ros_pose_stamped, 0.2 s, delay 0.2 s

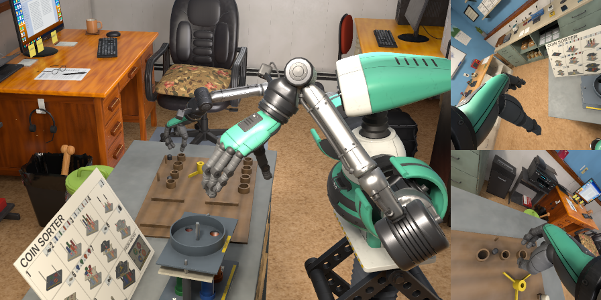R 521 -532 124, 1 2 -100, 77 -64 -1, 30, tips 15 24 124, 23 70 125, 6 69 125, -10 40 66, -22 39 59. L 425 331 480, 0 -1 -100, -96 -26 0, 96, tips 15 12 123, 21 -106 124, 4 -106 125, -13 -107 122, -28 -104 102. Base. Camera 548 1185 977, -10 -89 -45, -99 11 1
right_pose: {position: {x: 0.5207, y: -0.5316, z: 0.1244}, orientation: {x: -0.905, y: -0.425, z: -0.007, w: 0.006}}
right_gripper: {position: 0.0301}
right_thumb: {thumb_x: 0.0148, thumb_y: 0.0243, thumb_z: 0.1241}
right_index: {index_x: 0.0235, index_y: 0.0696, index_z: 0.1255}
right_middle: {middle_x: 0.0060, middle_y: 0.0691, middle_z: 0.1252}
right_ring: {ring_x: -0.0101, ring_y: 0.0404, ring_z: 0.0658}
right_little: {little_x: -0.0217, little_y: 0.0385, little_z: 0.0593}
left_pose: {position: {x: 0.4246, y: 0.3305, z: 0.4805}, orientation: {x: 0.795, y: -0.607, z: 0.003, w: 0.002}}
left_gripper: {position: 0.0960}
left_thumb: {thumb_x: 0.0151, thumb_y: 0.0120, thumb_z: 0.1231}
left_index: {index_x: 0.0211, index_y: -0.1057, index_z: 0.1242}
left_middle: {middle_x: 0.0040, middle_y: -0.1062, middle_z: 0.1253}
left_ring: {ring_x: -0.0125, ring_y: -0.1069, ring_z: 0.1215}
left_little: {little_x: -0.0281, little_y: -0.1044, little_z: 0.1022}
base: {forward: 0.0000, left: 0.0000, turn_left: 0.000}

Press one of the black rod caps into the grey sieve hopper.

right_pose: {position: {x: 0.5277, y: -0.6313, z: 0.0972}, orientation: {x: -0.947, y: -0.322, z: -0.001, w: -0.001}}
right_gripper: {position: 0.0302}
right_thumb: {thumb_x: 0.0149, thumb_y: 0.0250, thumb_z: 0.1248}
right_index: {index_x: 0.0232, index_y: 0.0692, index_z: 0.1257}
right_middle: {middle_x: 0.0060, middle_y: 0.0690, middle_z: 0.1251}
right_ring: {ring_x: -0.0101, ring_y: 0.0404, ring_z: 0.0654}
right_little: {little_x: -0.0214, little_y: 0.0386, little_z: 0.0593}
left_pose: {position: {x: 0.4246, y: 0.3306, z: 0.4805}, orientation: {x: 0.795, y: -0.607, z: 0.003, w: 0.002}}
base: {forward: 0.0000, left: -0.0001, turn_left: 0.000}
